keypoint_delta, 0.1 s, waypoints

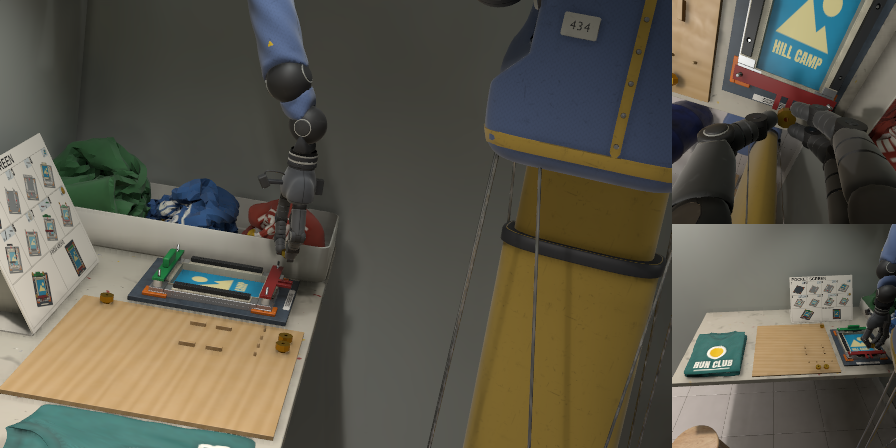R 4 679 2090, -1 100 4, -21 -4 98, 14, tips 0 -20 176, 15 18 178, -15 16 178. Camera 803, 4 28 96, 99 -15 0

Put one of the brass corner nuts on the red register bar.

R495503567501500515491501482t500511496i500491497m500492497
